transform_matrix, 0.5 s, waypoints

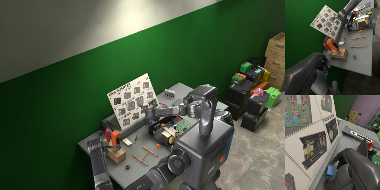R 603 -251 34, 34 3 -94, 8 -100 0, 26, tips 15 19 125, 15 75 126, 6 44 74, -10 40 66, -21 39 60. L 367 342 273, 0 0 -100, -70 71 0, 27, tips 16 -18 107, 16 -76 107, 6 -43 74, -10 -40 66, -21 -39 60. Base. Camera -477 882 1375, 59 -57 -57, -70 -71 -1
right matrix: 0.936 0.077 0.345 0.603 0.072 -0.997 0.027 -0.251 0.346 0.000 -0.938 0.034; gripper: 0.026; thumb: 0.015 0.019 0.125; index: 0.015 0.075 0.126; middle: 0.006 0.044 0.074; ring: -0.010 0.040 0.066; little: -0.021 0.039 0.060
left matrix: -0.711 -0.704 -0.004 0.367 -0.704 0.711 -0.005 0.342 0.006 -0.001 -1.000 0.273; gripper: 0.027; thumb: 0.016 -0.018 0.107; index: 0.016 -0.076 0.107; middle: 0.006 -0.043 0.074; ring: -0.010 -0.040 0.066; little: -0.021 -0.039 0.060
base: 0.000 0.000 0.000

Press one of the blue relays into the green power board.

right matrix: 0.937 0.085 0.339 0.603 0.080 -0.996 0.028 -0.250 0.340 0.001 -0.941 0.028; gripper: 0.021; thumb: 0.015 0.024 0.125; index: 0.015 0.071 0.126; middle: 0.006 0.043 0.074; little: -0.021 0.039 0.059
left matrix: -0.711 -0.703 -0.003 0.366 -0.703 0.711 -0.004 0.341 0.005 -0.001 -1.000 0.273; index: 0.017 -0.077 0.107; middle: 0.006 -0.044 0.073
base: 0.000 0.001 0.000
